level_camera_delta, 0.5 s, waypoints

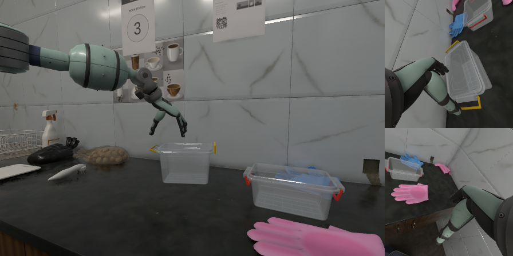R 132 -34 72, 0 100 0, 93 0 38, 96, tips 15 -12 123, 21 106 124, 4 106 125, -13 107 122. L -93 82 679, -15 93 33, -97 -8 -23, 96, tips 15 11 123, 21 -105 124, 4 -106 126, -12 -107 122. Camera 1117, 0 9 100, 100 1 0

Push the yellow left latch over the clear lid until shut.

R500499500 L478511498506493477486t500489501i500509501m500508499r500511500
